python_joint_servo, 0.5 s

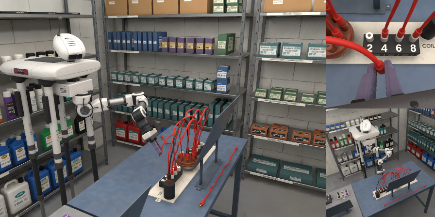R joints -47 95 87 110 -64 -75 -80, 834 -67 152, 58 -1 -81, 18 -97 14, 15. Torso joints 672. Base. Camera 1479 -1237 835, -45 84 -31, 88 47 -1
arm.servo_j([-0.829, 1.659, 1.524, 1.922, -1.113, -1.301, -1.395])
arm.gripper.move(0.015)
torso.move(0.672)
base.move(0.000, 0.000, 0.000)

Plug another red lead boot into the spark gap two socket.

arm.servo_j([-0.822, 1.640, 1.641, 1.795, -0.892, -1.086, -1.172])
arm.gripper.move(0.000)
torso.move(0.673)
